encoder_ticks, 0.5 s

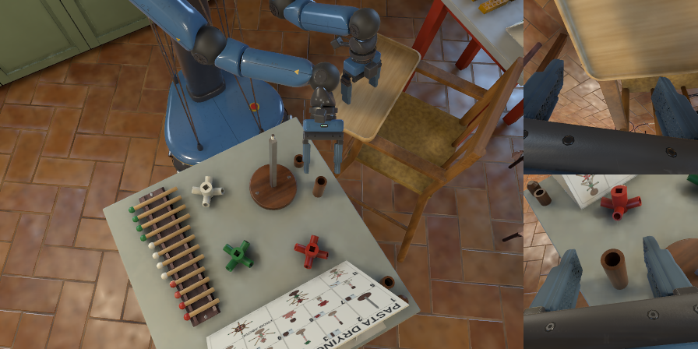R joints -38 38 63 -55 -77 -110, 693 43 921, 75 -43 -50, -50 -87 0, 66. L joints 12 9 113 4 -108 -4, 514 297 848, 26 -1 -97, -12 99 -4, 94. Torso joints 613. Base. Camera 980 -258 1859, -34 16 -93, 48 88 -3
1610,2478,2762,1418,1168,793,66,2190,2156,3333,2091,824,2005,94,613,0,0,2048

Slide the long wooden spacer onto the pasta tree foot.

1615,2483,2716,1405,1195,825,48,2189,2155,3331,2091,825,2005,94,613,0,0,2048
